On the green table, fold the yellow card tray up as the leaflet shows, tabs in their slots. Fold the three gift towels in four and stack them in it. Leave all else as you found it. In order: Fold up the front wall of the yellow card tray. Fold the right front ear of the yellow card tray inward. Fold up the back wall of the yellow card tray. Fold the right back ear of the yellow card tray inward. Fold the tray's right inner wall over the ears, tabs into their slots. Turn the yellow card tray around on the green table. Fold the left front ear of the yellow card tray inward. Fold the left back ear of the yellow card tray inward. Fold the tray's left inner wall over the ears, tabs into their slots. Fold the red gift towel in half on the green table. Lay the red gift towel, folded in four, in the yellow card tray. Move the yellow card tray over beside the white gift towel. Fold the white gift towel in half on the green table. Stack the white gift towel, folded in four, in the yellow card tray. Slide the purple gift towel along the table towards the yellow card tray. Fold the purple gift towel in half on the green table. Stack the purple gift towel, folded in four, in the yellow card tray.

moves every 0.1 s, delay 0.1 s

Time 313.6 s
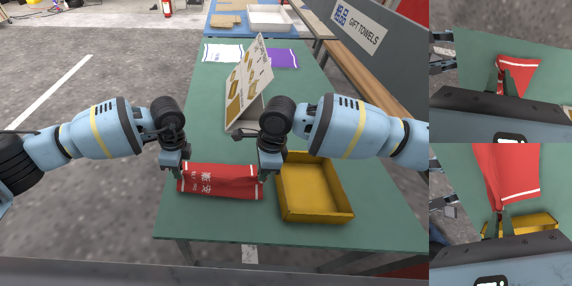C549 R533622324500599490506510599009e599557290 L471625328500599490511510599012e403568295

R499511516497500501500 L499510508497499501500
R499512515497500500500 L499511508497499501500
R499514514497500500500 L499512507496500500500
R499515513497500500500e485504505 L499512506496500500500
R499515513497500500500 L499512505497499500500
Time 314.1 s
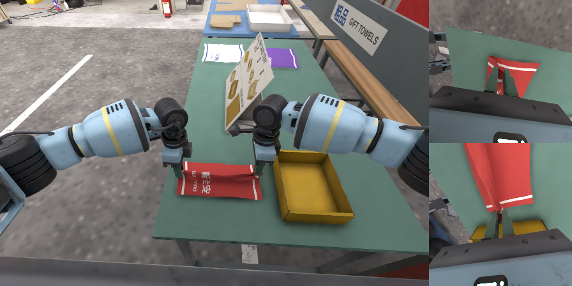C549 R533629333499599484506517598009e592561293 L471631332499598483510517598012e408570296

R499515512497499500500 L498513505497499500500
R500517510496500500500 L499514504497499501500
R500517509496500500500 L499513504497499501500
R499518508496500500500 L499513503496499500500
R499517507497500500500 L499512501496500500500
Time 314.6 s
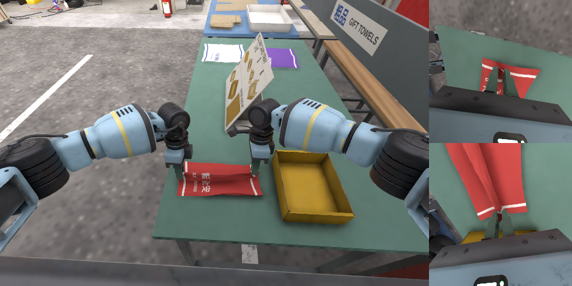C549 R532638339499597476506524597009e582565295 L470638334499597477508524597012e413573297

R500511504 L499508501
R500503501 L500502501500500500500
R500500500
hold
R500500500500500500540 L500500500500500500538
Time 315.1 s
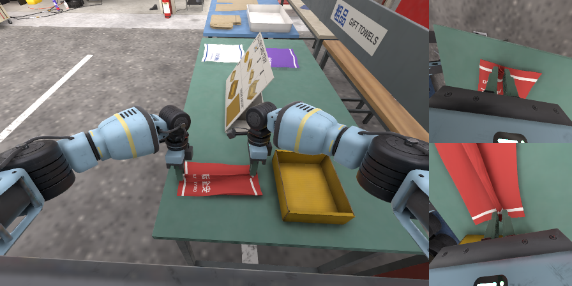C549 R532642340499597474506526597009e578567295 L470641335499597474508526596012e415574297

R500500500500500500540
R500500500500500500538
hold
hold
hold
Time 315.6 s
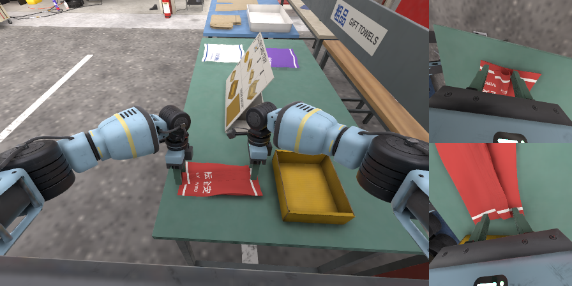C549 R532642340499597474506526596050e578567295 L470641335499597474508526596050e415574297

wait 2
R500498500 L500498500
R500489503 L500489503
R501479506 L500480506
R501475507 L500475507
R500475506 L500475506
R500474507 L501475507
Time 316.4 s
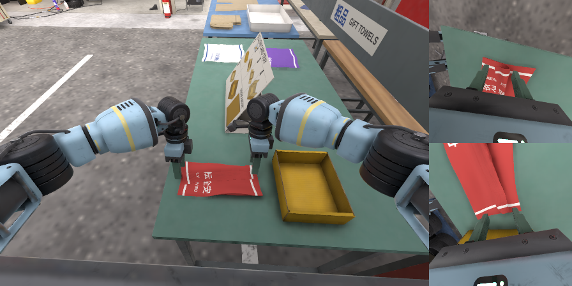C549 R532635342499597475506525597050e578564296 L470633337499597474508526596050e415570298

R500476506e498485504 L501476507
R500486504e498489503 L501485504
R500496501
hold
hold
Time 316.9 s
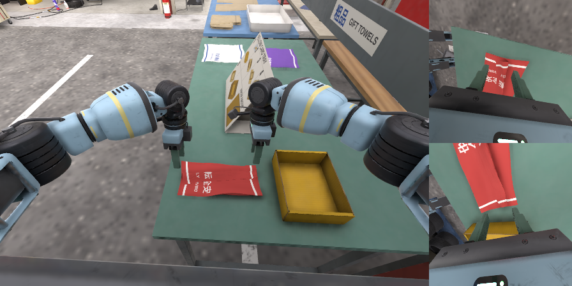C549 R532626345499597474506526596050e578559298 L470624339499597474508526596050e415566300

hold
hold
R497503493504500501485 L502503493504500499486
R494506486508500501471 L504506487508500498471
R493508483509500501500 L506508484509499498500
